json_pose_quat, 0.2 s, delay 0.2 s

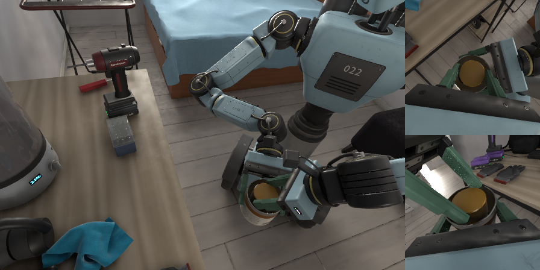R 542 -98 782, 91 22 -34, 23 -97 -2, 84. L 533 -102 825, -9 -53 -84, -98 18 -1, 59. Camera 832 -164 1276, -63 -24 -74, -45 89 9
{"right": {"position": [0.542, -0.098, 0.782], "rotation": [0.075, -0.815, -0.088, -0.567], "gripper": 0.084}, "left": {"position": [0.533, -0.102, 0.825], "rotation": [0.212, 0.614, -0.738, 0.181], "gripper": 0.059}}

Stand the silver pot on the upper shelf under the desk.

{"right": {"rotation": [0.075, -0.815, -0.089, -0.568], "gripper": 0.074}, "left": {"position": [0.533, -0.102, 0.846], "rotation": [0.213, 0.614, -0.738, 0.180]}}
